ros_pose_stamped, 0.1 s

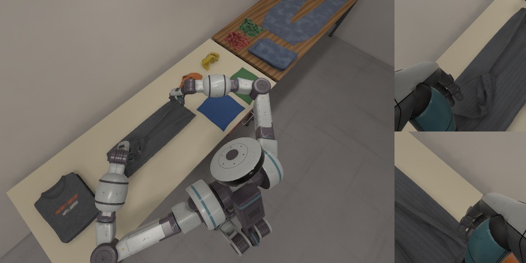R 818 -47 911, -8 -3 -100, 89 44 -8, 57, tips 21 19 153, 29 97 155, 5 97 155. L 594 414 967, -11 2 -99, -99 11 11, 60, tips 21 -18 153, 30 -98 155, 6 -98 155. Base. Camera 43 294 2178, 35 -24 -90, -53 -85 2
right_pose: {position: {x: 0.8178, y: -0.0472, z: 0.9106}, orientation: {x: -0.528, y: -0.848, z: 0.033, w: 0.024}}
right_gripper: {position: 0.0574}
right_thumb: {thumb_x: 0.0212, thumb_y: 0.0191, thumb_z: 0.1531}
right_index: {index_x: 0.0295, index_y: 0.0967, index_z: 0.1547}
right_middle: {middle_x: 0.0054, middle_y: 0.0971, middle_z: 0.1548}
left_pose: {position: {x: 0.5944, y: 0.4144, z: 0.9674}, orientation: {x: 0.667, y: -0.743, z: -0.041, w: 0.034}}
left_gripper: {position: 0.0602}
left_thumb: {thumb_x: 0.0211, thumb_y: -0.0177, thumb_z: 0.1532}
left_index: {index_x: 0.0301, index_y: -0.0981, index_z: 0.1545}
left_middle: {middle_x: 0.0057, middle_y: -0.0985, middle_z: 0.1549}
base: {forward: 0.0000, left: 0.0000, turn_left: 0.000}

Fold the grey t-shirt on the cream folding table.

right_pose: {position: {x: 0.7933, y: -0.0093, z: 0.9176}, orientation: {x: -0.483, y: -0.875, z: 0.030, w: 0.023}}
right_thumb: {thumb_x: 0.0213, thumb_y: 0.0190, thumb_z: 0.1531}
right_index: {index_x: 0.0295, index_y: 0.0969, index_z: 0.1547}
right_middle: {middle_x: 0.0055, middle_y: 0.0963, middle_z: 0.1547}
left_pose: {position: {x: 0.6128, y: 0.4275, z: 0.9663}, orientation: {x: 0.634, y: -0.772, z: -0.037, w: 0.034}}
left_gripper: {position: 0.0601}
left_thumb: {thumb_x: 0.0213, thumb_y: -0.0174, thumb_z: 0.1532}
left_index: {index_x: 0.0301, index_y: -0.0983, index_z: 0.1545}
left_middle: {middle_x: 0.0057, middle_y: -0.0985, middle_z: 0.1548}
